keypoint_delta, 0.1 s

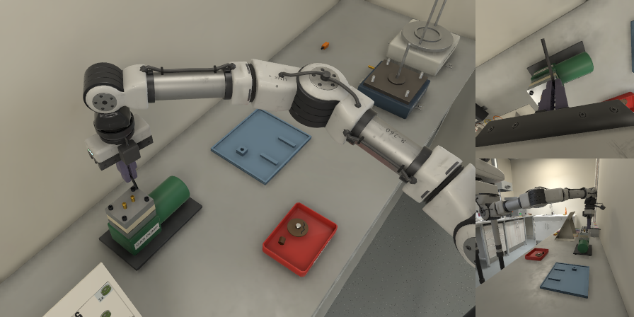R -202 698 567, 2 100 1, 77 -2 64, 4. Base. Camera 866, 2 75 66, 100 -3 0

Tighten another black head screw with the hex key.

R499500500502500502497500492
